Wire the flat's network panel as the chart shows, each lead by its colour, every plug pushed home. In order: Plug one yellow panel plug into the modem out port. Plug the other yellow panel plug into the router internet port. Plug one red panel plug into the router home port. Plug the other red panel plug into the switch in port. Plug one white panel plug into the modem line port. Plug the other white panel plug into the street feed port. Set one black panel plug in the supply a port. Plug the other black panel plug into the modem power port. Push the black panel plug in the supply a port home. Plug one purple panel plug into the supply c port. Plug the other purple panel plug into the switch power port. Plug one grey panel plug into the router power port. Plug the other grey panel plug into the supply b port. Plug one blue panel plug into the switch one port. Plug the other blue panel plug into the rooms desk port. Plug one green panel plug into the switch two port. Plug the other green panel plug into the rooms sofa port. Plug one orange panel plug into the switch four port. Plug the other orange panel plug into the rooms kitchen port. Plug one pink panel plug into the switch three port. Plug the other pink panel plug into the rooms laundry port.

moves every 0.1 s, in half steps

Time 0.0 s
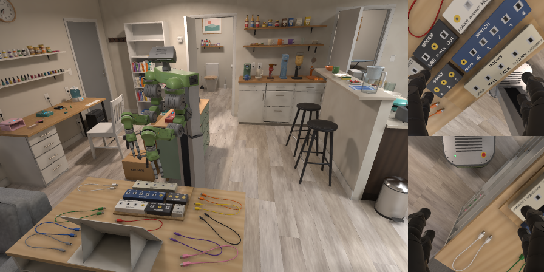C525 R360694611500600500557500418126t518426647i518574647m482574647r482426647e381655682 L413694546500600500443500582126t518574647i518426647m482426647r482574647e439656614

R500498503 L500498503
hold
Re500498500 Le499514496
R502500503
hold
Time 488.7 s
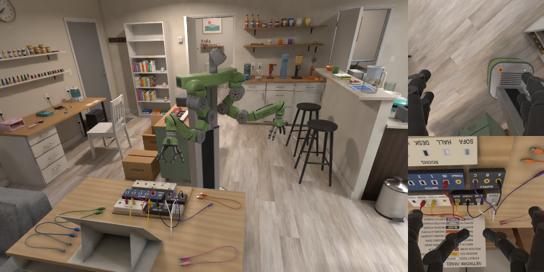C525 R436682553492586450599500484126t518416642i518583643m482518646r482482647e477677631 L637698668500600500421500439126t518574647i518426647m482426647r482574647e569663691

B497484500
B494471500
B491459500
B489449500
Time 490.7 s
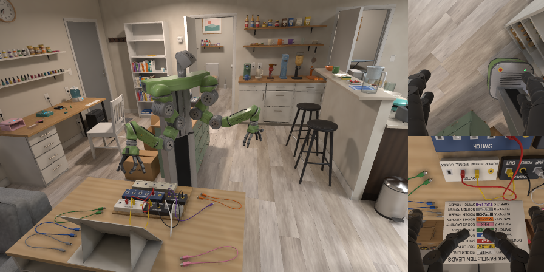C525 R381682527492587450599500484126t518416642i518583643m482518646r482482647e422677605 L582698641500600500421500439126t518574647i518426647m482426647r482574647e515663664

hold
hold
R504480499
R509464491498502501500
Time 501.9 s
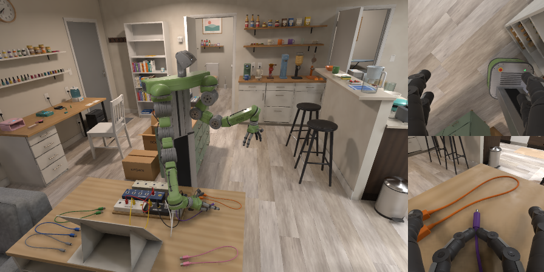C525 R496741522573550547554500416126t518416642i518583643m482507647r482491649e435677561 L582698641500600500421500439126t518574647i518426647m482426647r482574647e514663664

Rm500490493
Rm500492493
Rm500491493r500505498
Rm500487491r500512493
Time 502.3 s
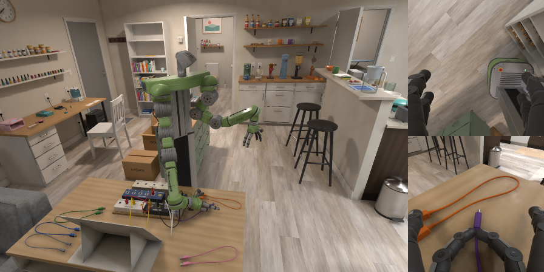C525 R496741522573550547554500416126t518416642i518583643m482506644r482492649e435677561 L582698641500600500421500439126t518574647i518426647m482426647r482574647e514663664

Rm500482488
Rm500478486
Rm500476485
Rm500477484
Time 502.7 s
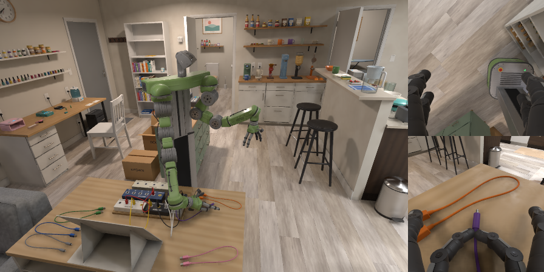C525 R496742522573550547554500416126t518416642i518583643m482504642r482490647e435677561 L583698641500600500421500439126t518574647i518426647m482426647r482574647e514663664

Rm500477484
Rm500477484
Rm500478483
Rm500478483
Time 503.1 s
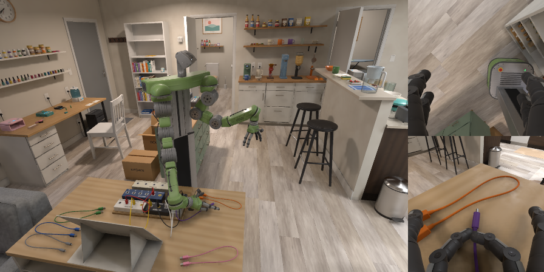C525 R496741522573550547554500416126t518416642i518583643m482497638r482488648e435677561 L582698641500600500421500439126t518574647i518426647m482426647r482574647e514663664

Rm500501501
hold
hold
hold
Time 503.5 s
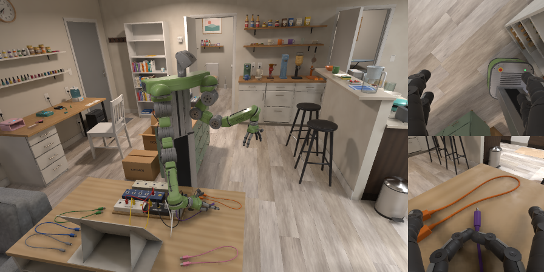C525 R496742523572550547554501416126t518416642i518583643m482500640r482490648e435677561 L582698641500600500421500439126t518574647i518426647m482426647r482574647e514663664

hold
Rm500497499
hold
hold
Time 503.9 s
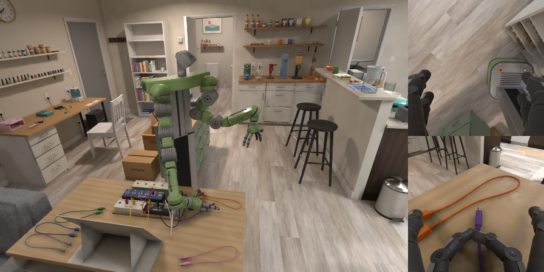C525 R496742523572550547554501416126t518416642i518583643m482501640r482491647e435677561 L582698641500600500421500439126t518574647i518426647m482426647r482574647e514663664

Rm500512507r500494500
Rm500516507r500489500
Rm500514505r500485500
Rr500485500
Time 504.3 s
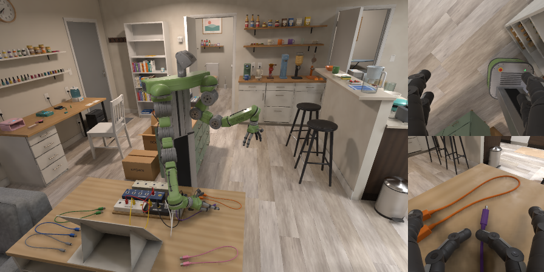C525 R496742523572550547554500416126t518416642i518583643m482507644r482482647e435677561 L582698641500600500421500439126t518574647i518426647m482426647r482574647e514663664

Rr500498501
Rr500506500
Rr500509500
Rr500514498
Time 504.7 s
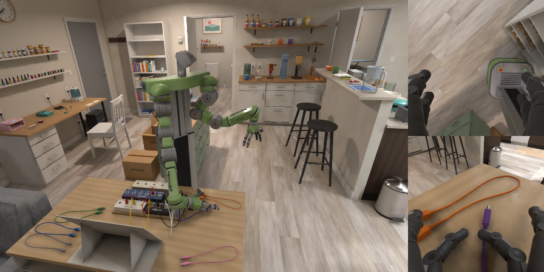C525 R496742523572550547554500416126t518417643i518583643m482510644r482481648e435677561 L582698641500600500421500439126t518574647i518426647m482426647r482574647e514663664

Rr500514497
Rr500508498
Rr500497500
Rr500492501
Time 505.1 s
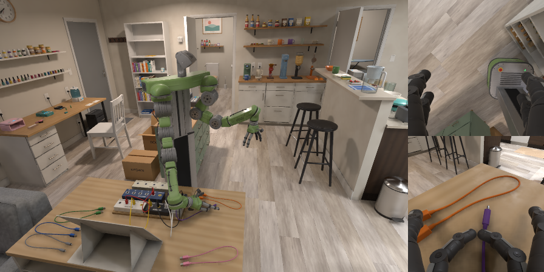C525 R496742523572550547554500416126t518416642i518583643m482510644r482492645e435677561 L582698641500600500421500439126t518574647i518426647m482426647r482574647e514663664

R500500500
R499490496
R499480491
R499474488r500499500
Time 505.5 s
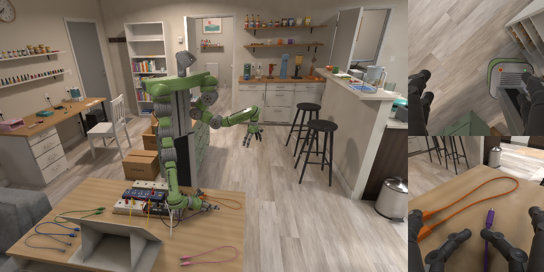C525 R496740522572550547554501416126t518416642i518583643m482515646r482485646e435677561 L583698641500600500421500439126t518574647i518426647m482426647r482574647e514663664

R497472490
R497480495
hold
hold
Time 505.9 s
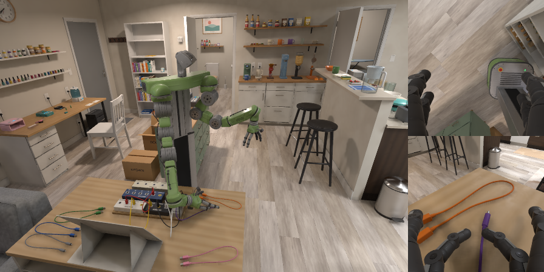C525 R495736520572550547554500416126t518417643i518583643m482516646r482484646e435675560 L582698641500600500421500439126t518574647i518426647m482426647r482574647e514663664

hold
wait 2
R500498500
R500500500
hold
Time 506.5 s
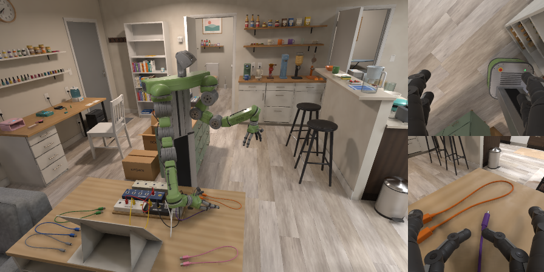C525 R496736520572550547554500416126t518417643i518583643m482516646r482484646e435675560 L582698641500600500421500439126t518574647i518426647m482426647r482574647e514663664

hold
hold
Rm500504500r500496500
hold
hold
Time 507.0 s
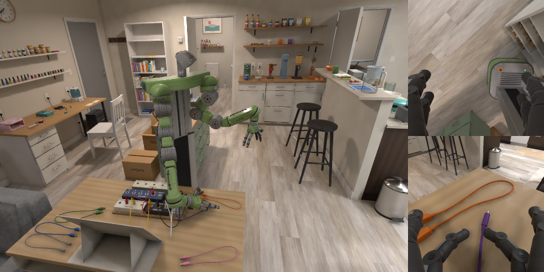C525 R496737520572550547554500416126t518417643i518583643m482519646r482481646e435675560 L582698641500600500421500439126t518574647i518426647m482426647r482574647e514663664

hold
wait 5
R507500503499506498500
R514504502500512497500
R523508501502518496500
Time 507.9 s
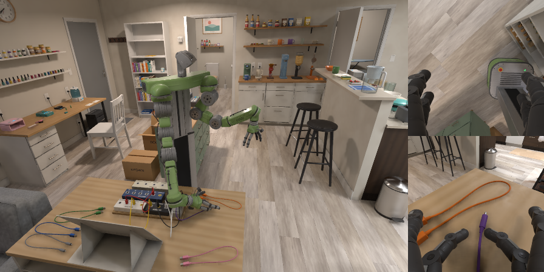C525 R498737520575549544550500413126t518417643i518583643m482520646r482480646e434676562 L582698641500600500421500439126t518574647i518426647m482426647r482574647e514663664

R526510501502522496500
R520516503500518497500
R510520503
R503520500
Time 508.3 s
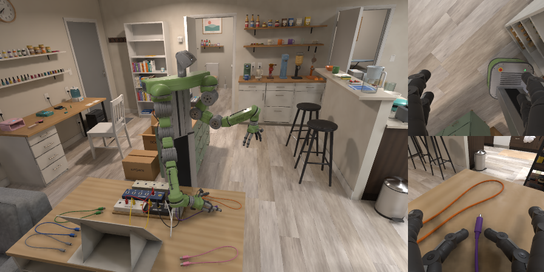C525 R501741520580548536541500409126t518417643i518583643m482520646r482480646e434679566 L582698641500600500421500439126t518574647i518426647m482426647r482574647e514663664

R500516500
R498508501
Rm500500501r500501500
R497504502500500500500r500503500
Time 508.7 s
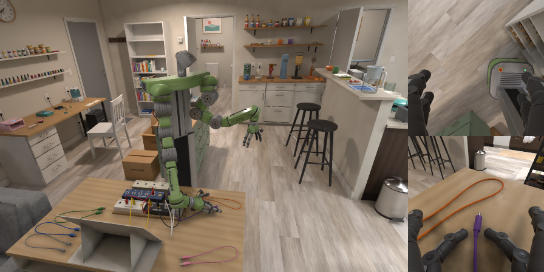C525 R501742519580547536541500409126t518417643i518583643m482519647r482479647e435679565 L582698642500600500421500439126t518574647i518426647m482426647r482574647e514663664

Rr500503501
Rm500500501r500504501
Rr500505500
Rr500506499
R500506503m500500499r500506498
Rm500490499r500513498
